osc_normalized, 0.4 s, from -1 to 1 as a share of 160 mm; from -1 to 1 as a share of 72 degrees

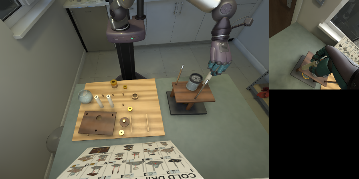R 575 455 237, -3 2 -100, 100 1 -3, 13, tips 15 30 125, 21 58 126, 4 58 125, -10 40 66, -22 39 60. Base. Camera 955 91 662, -58 -2 -82, 4 100 -5

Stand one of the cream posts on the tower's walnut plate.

[-0.001, -0.001, 0.004, 0.000, 0.000, 0.000, 0.70, -0.002, -0.072, 0.015, 0.004, 0.038, 0.010, -0.004, 0.037, 0.010, 0.000, 0.000, 0.000, 0.000, 0.000, 0.000, 0.000, 0.000, 0.000]
